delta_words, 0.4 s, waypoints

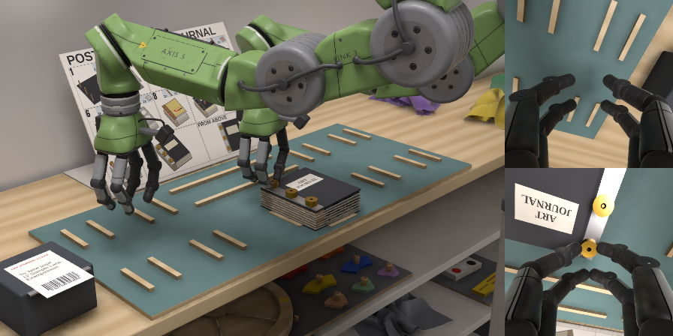R 11 557 1306, 0 100 0, -50 0 -87, 16, tips 19 -15 147, 18 17 147, -18 7 143, -18 -7 143. L -209 516 1132, 0 100 0, -48 0 -88, 32, tips 18 24 147, 18 -24 146, -18 -24 147, -18 24 146. Base. Camera 626, -1 38 92, 100 2 0

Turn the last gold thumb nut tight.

R right 13 down 1 away 10 cw 52 close 15t500508497i500488495m500499500r500503499 L right 0 tipaway 0t500499500i500499501m500500500r500499500 B500500500
